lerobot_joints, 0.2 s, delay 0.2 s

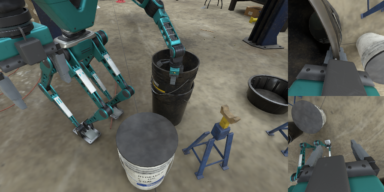R joints 79 71 -71 100 -92 100 -151, 430 -384 820, 0 0 -100, 0 -100 0, 94. L joints 53 27 -85 58 61 -69 59, 487 246 476, -4 14 -99, 37 -92 -14, 19. Torso joints 26. Camera 758 -484 1036, -41 62 -67, 83 55 1
{"right_j1.pos": 79.5, "right_j2.pos": 71.0, "right_j3.pos": -70.8, "right_j4.pos": 100.4, "right_j5.pos": -91.7, "right_j6.pos": 99.7, "right_j7.pos": -151.3, "right_grip.pos": 100, "left_j1.pos": 52.6, "left_j2.pos": 27.3, "left_j3.pos": -84.7, "left_j4.pos": 57.6, "left_j5.pos": 61.5, "left_j6.pos": -69.1, "left_j7.pos": 58.6, "left_grip.pos": 20, "t1.pos": 26.1}

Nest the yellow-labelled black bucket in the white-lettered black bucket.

{"right_j1.pos": 79.4, "right_j2.pos": 71.2, "right_j3.pos": -70.8, "right_j4.pos": 100.5, "right_j5.pos": -91.7, "right_j6.pos": 99.5, "right_j7.pos": -151.4, "right_grip.pos": 100, "left_j1.pos": 52.6, "left_j2.pos": 24.5, "left_j3.pos": -85.4, "left_j4.pos": 53.7, "left_j5.pos": 60.6, "left_j6.pos": -70.8, "left_j7.pos": 58.9, "left_grip.pos": 0, "t1.pos": 26.6}
